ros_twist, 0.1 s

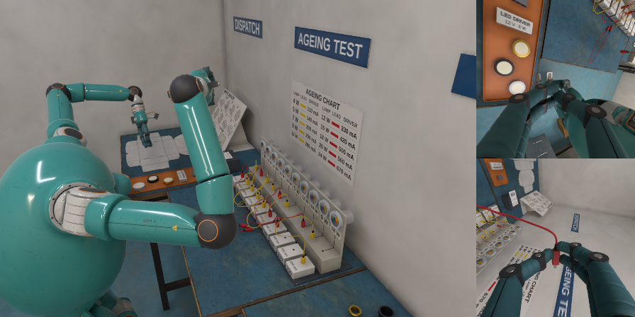R 436 -133 587, 60 77 -20, -6 30 95, 5, tips 0 -11 145, 12 10 146, -12 12 146. L 360 395 230, -2 -51 -86, -3 -86 51, 0, tips 0 5 144, 12 -3 146, -12 -3 146. Base. Camera 36 -984 824, 44 78 -45, 86 -51 -3

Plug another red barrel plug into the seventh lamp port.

right_twist: {linear: {x: -0.059, y: -0.123, z: -0.087}, angular: {x: -0.24, y: 0.10, z: 0.07}}
right_gripper: {position: 0.000}
right_thumb: {thumb_x: 0.000, thumb_y: 0.000, thumb_z: 0.000}
right_index: {index_x: 0.000, index_y: 0.000, index_z: 0.000}
right_middle: {middle_x: 0.000, middle_y: 0.000, middle_z: 0.000}
left_twist: {linear: {x: 0.000, y: 0.000, z: 0.000}, angular: {x: 0.00, y: 0.00, z: 0.00}}
left_gripper: {position: 0.000}
left_thumb: {thumb_x: 0.000, thumb_y: 0.000, thumb_z: 0.000}
left_index: {index_x: 0.000, index_y: 0.000, index_z: 0.000}
left_middle: {middle_x: 0.000, middle_y: 0.000, middle_z: 0.000}
cmd_vel: {linear: {x: 0.000, y: 0.000}, angular: {z: 0.00}}
